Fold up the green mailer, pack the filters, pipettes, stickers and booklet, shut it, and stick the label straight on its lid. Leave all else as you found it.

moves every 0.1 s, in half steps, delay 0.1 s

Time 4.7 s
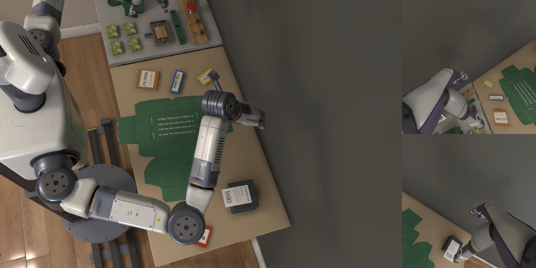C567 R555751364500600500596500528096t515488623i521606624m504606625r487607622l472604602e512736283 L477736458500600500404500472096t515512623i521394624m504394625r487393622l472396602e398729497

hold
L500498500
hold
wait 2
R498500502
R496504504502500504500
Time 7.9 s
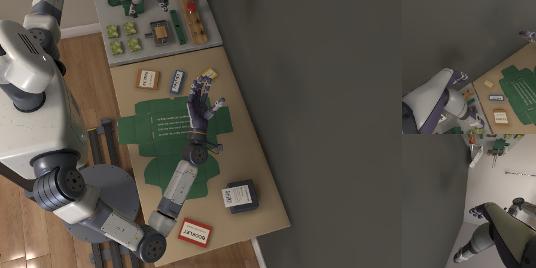C567 R536755392551429549462532587096t515488623i521606624m504606625r487607622l472604602e483791275 L477735458500600500404500472096t515512623i521394624m504394625r487393622l472396602e398729497

R509668484502510622500
R480674487498508618500
R450674488496504614500e434534490
R424666491496500610500e434530492
R404650493496498604500e438526492
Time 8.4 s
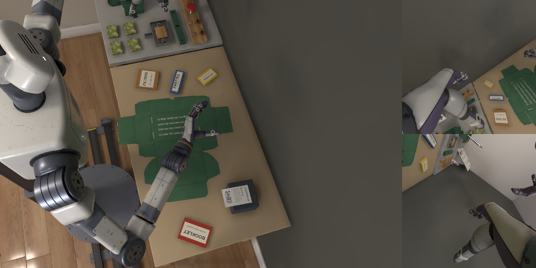C567 R533802388589514543459485590096t515488623i521606624m504606625r487607622l472604602e466801273 L477735458500600500404500472096t515512623i521394624m504394625r487393622l472396602e398729497

R390630492494496598500e442520492
R380610490495494592500e444516492
R378588492495492582500e448512492
R380568492495492574500e454510492
R388550492496492566500e460506493
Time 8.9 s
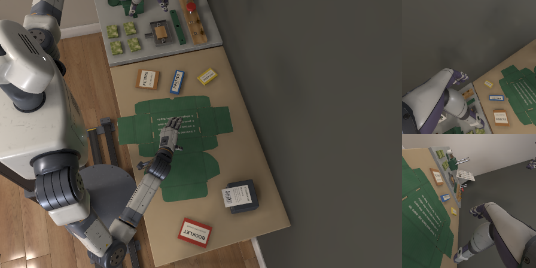C567 R501835386548576545478461589096t515488623i521606624m504606625r487607622l472604602e450807271 L477735458500600500404500472096t515512623i521394624m504394625r487393622l472396602e398729497

R396536492496492558500e464504493
R410524493498492550500e468504495
R424516493498492542500e474504495
R442508494499494532500e480502497
R458504496499496522500e486500497
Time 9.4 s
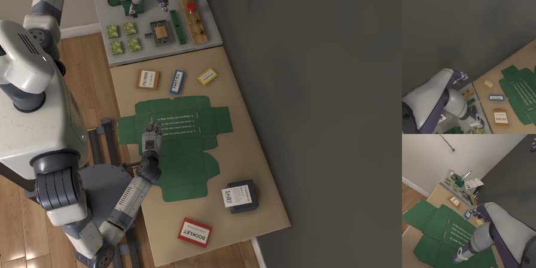C567 R476843384505589545492455589096t515488623i521606624m504606625r487607622l472604602e440808269 L477735458500600500404500472096t515512623i521394624m504394625r487393622l472396602e398729497

R476502497499498514500e492500498
R490500500
R498500500
hold
hold
hold
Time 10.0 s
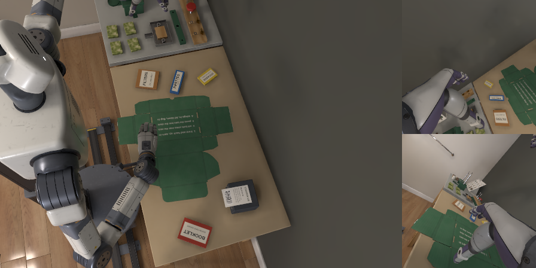C567 R471843384497589545495455589096t515488623i521606624m504606625r487607622l472604602e438808269 L477735458500600500404500472096t515512623i521394624m504394625r487393622l472396602e398729497

L521530479500506498500t500496501i500505501m500505500r500505500l500503502
L544560456500512494500
L554576446500514494500t500496501i500505501m500505500r500505500l500503502
L556576446498514492500t500495501m500501500r500503500l500502501
L554576446498514492500t500490502i500505501m500501500l500502501
